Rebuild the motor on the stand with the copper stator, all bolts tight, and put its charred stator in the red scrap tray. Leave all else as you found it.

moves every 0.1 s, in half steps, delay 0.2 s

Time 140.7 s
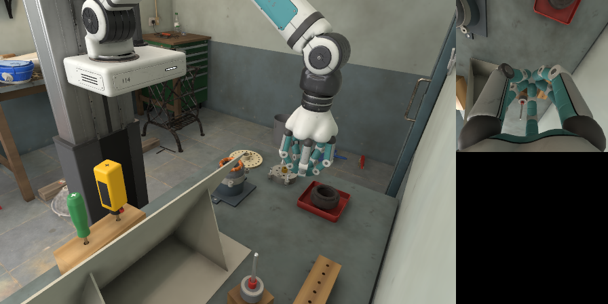C530 R547587382499600501530501405016t500482645i515495644m509513644r491513644l486495644e475475433

R456490407t500503499i496501498m497496498r503496498l504501498
R448494410t500495502i507498503m504506503r496506503l493498503
R440498415t500497501m503504502l496499502
R434500420
R430504424t500499501
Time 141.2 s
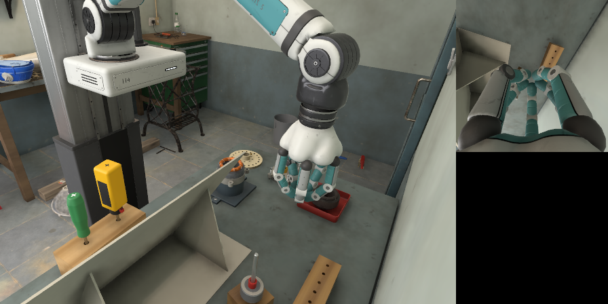C530 R537584357500600501530501405015t500483645i515495645m509512645r491512645l485495645e470481422

R431510429i501500501
R438520443
R452526458l499500500
R474526479
R489524494
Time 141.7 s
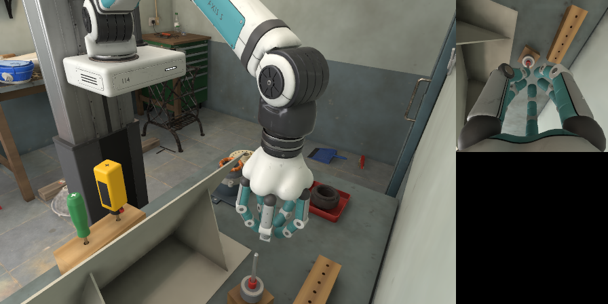C530 R520588338500600501530501405021t500481647i518494646m511515647r489515646l483494646e463486413

R497514501
R497504501
hold
hold
hold
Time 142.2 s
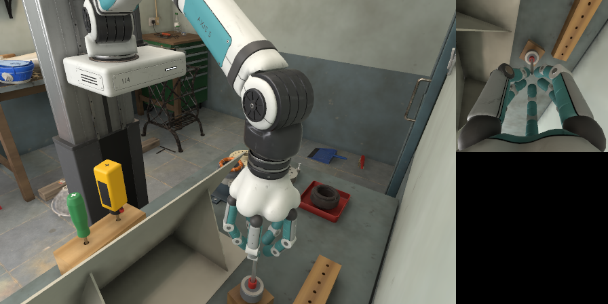C530 R518592336500600500530500405021t500481647i518494647m511515647r489515646l482494646e463488412

hold
hold
R500498504
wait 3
R497510501
R499522502
R499534502
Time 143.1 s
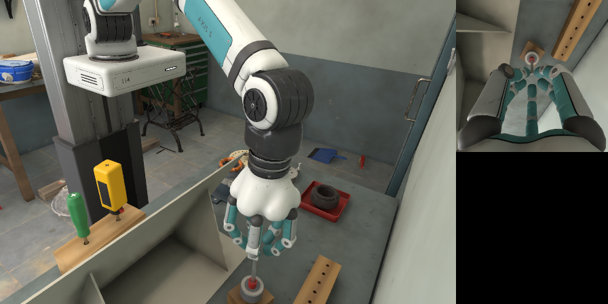C530 R518593337500600500530500405021t500481647i518494647m511515647r489515646l482494646e463488412

R499538502499500497500
R499534502
R497522501
R497510501
hold
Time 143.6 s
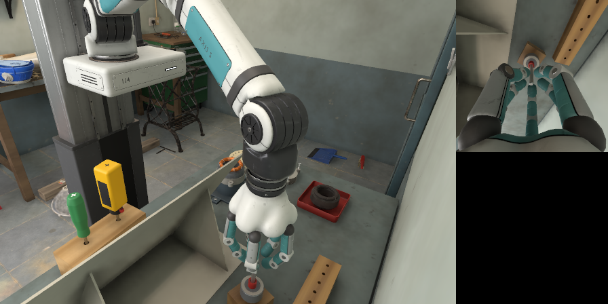C530 R518602337501600500530500405021t500481647i518494647m511515647r489515646l482494646e464493410

hold
Rt500502500i498500500m499499500r500499500l501500500
Rt500505500i495501500m497496500r502496500l504501500
Rt500505500
Rt500505500i495502500m497496500r503496500l504501500
Rt500505500i495502500m497495500r503496500l505501500
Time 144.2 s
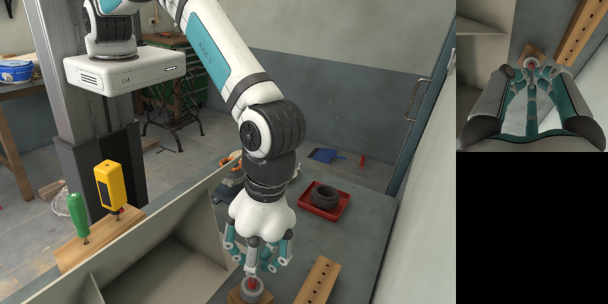C530 R518603337501600500530500405017t500484647i516495647m510513647r490513647l484495647e464493410

Rt500505500i495502500m497496500r503496500l505501500
Rt500505500i494502500m497495500r503496500l505502500
Rt500506500i493502500m496494501r504496500l505502500
Rt500501499i491503501m495493501r501499499l506502499
Rt500506496i490503495m494492495r504494495l506502496
